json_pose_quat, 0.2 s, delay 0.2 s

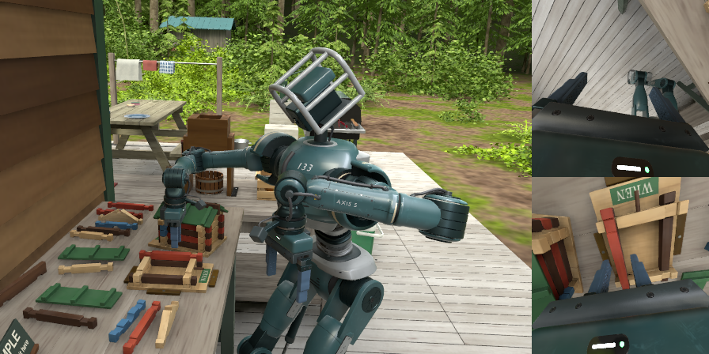R 409 -212 103, 0 0 -100, 50 86 0, 35. L 363 358 238, 0 0 -100, 0 -100 0, 110. Base. Camera 836 1071 722, -48 -83 -29, -87 49 4
{"right": {"position": [0.409, -0.212, 0.103], "rotation": [0.000, 0.261, 0.965, -0.001], "gripper": 0.035}, "left": {"position": [0.363, 0.358, 0.238], "rotation": [0.002, 1.000, 0.000, 0.001], "gripper": 0.110}, "base": [0.000, 0.000, 0.000]}

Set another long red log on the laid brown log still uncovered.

{"right": {"position": [0.408, -0.212, 0.103], "rotation": [0.001, 0.261, 0.965, -0.001]}, "left": {"position": [0.362, 0.357, 0.238]}, "base": [-0.012, -0.030, 0.142]}
